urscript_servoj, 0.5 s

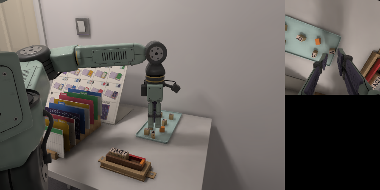R joints -49 105 80 111 74 93 5, 676 -69 81, 3 0 -100, -93 -36 -3, 27. Torso joints 557. Base. Camera 116 -279 387, 86 40 -33, 42 -91 0
servoj([-0.8553, 1.8328, 1.3999, 1.9364, 1.2936, 1.6155, 0.0893])
rq_move(198)
set_torso([0.557])
set_base([0.000, 0.000, 0.0000])

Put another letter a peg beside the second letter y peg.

servoj([-0.8340, 1.8157, 1.4345, 1.9090, 1.2983, 1.6155, 0.0997])
